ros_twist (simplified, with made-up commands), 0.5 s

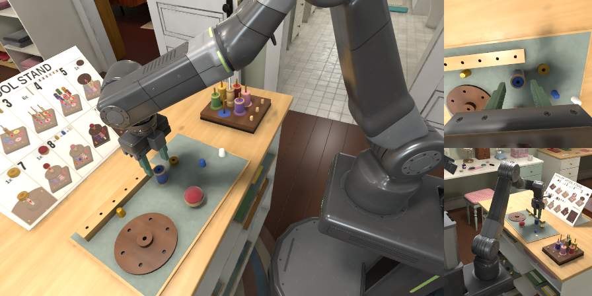R 578 206 80, 0 0 -100, -13 -99 0, 48. Base. Camera 226 498 541, 34 -62 -71, -90 -42 -6

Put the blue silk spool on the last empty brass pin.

twist: {linear: {x: 0.002, y: 0.000, z: -0.058}, angular: {x: 0.00, y: 0.00, z: 0.00}}
gripper: {position: 0.048}
cmd_vel: {linear: {x: 0.000, y: 0.000}, angular: {z: 0.000}}
